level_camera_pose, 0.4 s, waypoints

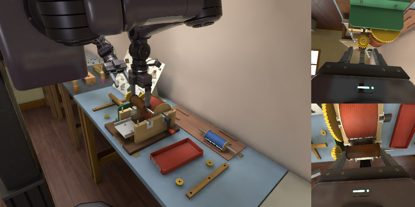R -55 390 730, 0 100 -1, 61 -1 -79, 101. L -145 370 844, 50 57 -65, 79 0 61, 60. Base. Camera 1444, 2 49 87, 100 -4 0
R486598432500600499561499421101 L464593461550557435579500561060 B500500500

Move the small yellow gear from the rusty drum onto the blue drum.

R486597433500600499561499421085 L473605449550557435579500561060
